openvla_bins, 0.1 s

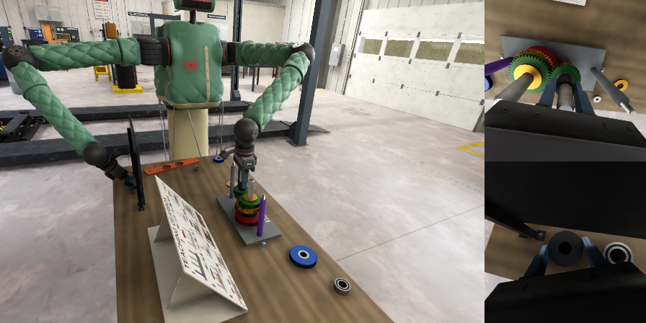R -511 85 1193, 38 54 75, 72 34 -60, 63. L 0 81 989, -6 90 43, -32 -43 84, 32. Base. Camera 1395, 6 -90 -43

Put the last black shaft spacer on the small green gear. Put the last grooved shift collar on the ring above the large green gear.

128 128 128 128 128 128 116 128 128 128 128 128 128 98 128 128 128
